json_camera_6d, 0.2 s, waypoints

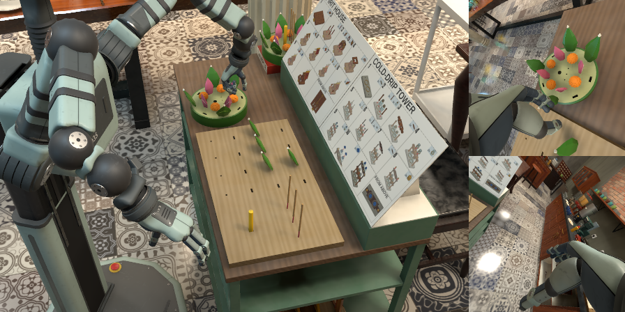R -101 165 962, 2 73 68, 97 15 -18, 81, tips 13 -10 103, 18 89 104, 3 90 105, -11 90 102. L 16 -226 1788, 40 71 58, 90 -18 -40, 24, tips 13 -21 104, 20 -57 106, 6 -57 105, -8 -34 55. Base. Camera 1214, -2 -73 -68
{"right": {"position": [-0.101, 0.165, 0.962], "rotation": [0.236, -0.667, 0.707, 0.972, 0.149, -0.184], "gripper": 0.081, "thumb": [0.013, -0.010, 0.103], "index": [0.018, 0.089, 0.104], "middle": [0.003, 0.090, 0.105], "ring": [-0.011, 0.090, 0.102]}, "left": {"position": [0.016, -0.226, 1.788], "rotation": [0.186, -0.681, 0.708, 0.898, -0.175, -0.404], "gripper": 0.024, "thumb": [0.013, -0.021, 0.104], "index": [0.020, -0.057, 0.106], "middle": [0.006, -0.057, 0.105], "ring": [-0.008, -0.034, 0.055]}, "base": [0.000, 0.000, 0.000]}

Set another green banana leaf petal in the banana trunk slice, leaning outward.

{"right": {"position": [-0.101, 0.166, 0.962], "rotation": [0.236, -0.667, 0.707, 0.972, 0.149, -0.183], "gripper": 0.081, "thumb": [0.013, -0.010, 0.103], "index": [0.018, 0.089, 0.104], "middle": [0.003, 0.090, 0.105], "ring": [-0.011, 0.090, 0.102]}, "left": {"position": [0.020, -0.193, 1.766], "rotation": [0.021, -0.684, 0.729, 0.909, -0.291, -0.299], "gripper": 0.024, "thumb": [0.013, -0.021, 0.104], "index": [0.020, -0.057, 0.106], "middle": [0.006, -0.057, 0.105], "ring": [-0.008, -0.034, 0.055]}, "base": [0.000, 0.000, 0.000]}
